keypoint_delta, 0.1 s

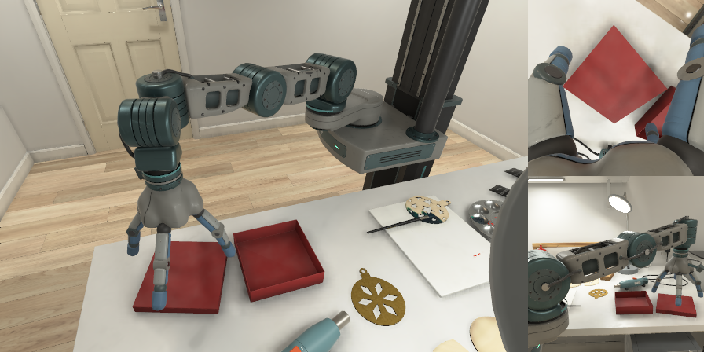R -164 454 380, 0 100 -5, 100 0 -2, 160, tips 0 -93 157, 124 0 138, 0 94 157, -124 0 139. Camera 1287, -1 59 80, 100 1 0

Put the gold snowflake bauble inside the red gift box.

R501498500500500499500500499i500500500m500500500r500500500
